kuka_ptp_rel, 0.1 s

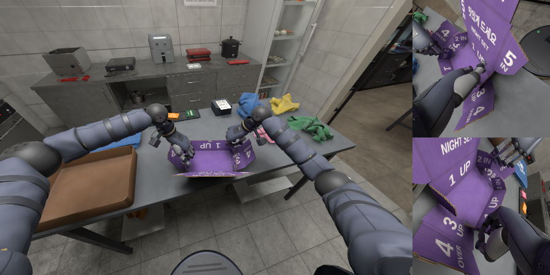R joints 50 33 -42 87 67 -81 -56, 593 -181 906, 23 -20 -95, 9 98 -19, 0, tips 18 39 106, 19 51 107, 7 44 68, -10 41 61, -22 40 55. L joints 79 33 -84 93 91 -76 -35, 514 101 932, 2 33 -94, 4 94 33, 0, tips 64 -96 79, 23 -81 105, 5 -84 111, -13 -79 106, -31 -69 91. Torso joints 704. Base. Camera 132 -5 1419, 72 -5 -70, -7 -100 0

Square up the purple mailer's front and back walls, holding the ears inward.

R: PTP_REL {A1 -0.68, A2 0.35, A3 0.00, A4 0.85, A5 -0.16, A6 0.28, A7 0.33}
L: PTP_REL {A1 -0.28, A2 -0.11, A3 -0.12, A4 0.00, A5 -0.29, A6 0.27, A7 0.09}
